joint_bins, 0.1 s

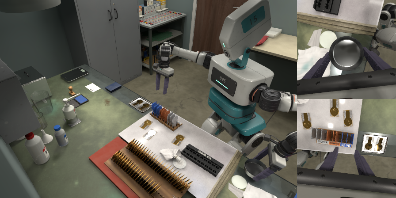R joints 100 51 -75 110 100 -104 42, 431 -216 196, 11 4 -99, 34 -94 0, 54. L joints 81 135 -93 141 100 -64 -44, 203 402 36, 24 -24 -94, -71 -71 0, 107. Torso joints 250. Base. Camera 914 750 942, -30 -74 -60, -92 40 -3

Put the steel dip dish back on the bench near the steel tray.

129 131 129 130 129 127 128 187 128 121 138 129 131 124 140 193 128 128 128 128
